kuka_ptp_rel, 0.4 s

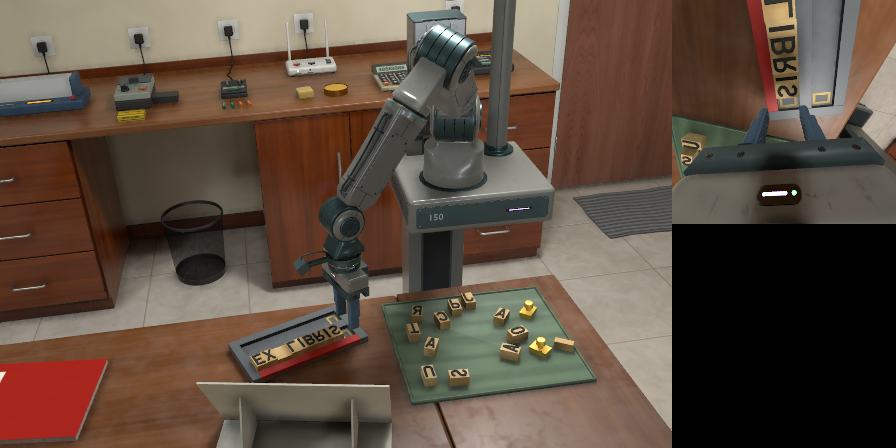R joints 15 48 -31 106 40 38 -3, 450 -314 60, 0 0 -100, -93 -37 -1, 44. Torso joints 525. Base. Camera 1617 -417 928, -87 7 -49, 11 99 -5

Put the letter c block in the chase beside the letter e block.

PTP_REL {A1 -11.15, A2 -5.56, A3 0.05, A4 11.37, A5 2.80, A6 -5.55, A7 10.65}
